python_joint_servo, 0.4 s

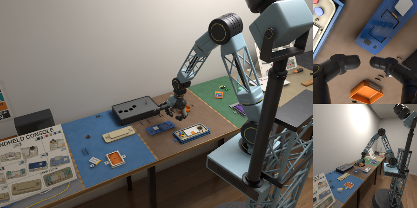R joints -11 23 -8 128 9 19 -26, 608 38 70, 19 1 -98, 91 37 18, 16, tips 0 -20 158, 30 124 157, 0 19 160, -30 124 157. Torso joints 488. Base. Camera -438 1036 1115, 65 -53 -55, -65 -76 -3
arm.servo_j([-0.196, 0.393, -0.143, 2.233, 0.161, 0.329, -0.456])
arm.gripper.move(0.016)
arm.move_thumb(0.000, -0.020, 0.158)
arm.move_index(0.030, 0.124, 0.157)
arm.move_middle(0.000, 0.019, 0.160)
arm.move_ring(-0.030, 0.124, 0.157)
torso.move(0.488)
base.move(0.000, 0.000, 0.000)

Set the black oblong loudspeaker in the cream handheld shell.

arm.servo_j([-0.249, 0.506, -0.300, 2.055, 0.344, 0.408, -0.074])
arm.move_thumb(0.000, -0.021, 0.158)
arm.move_index(0.030, 0.125, 0.157)
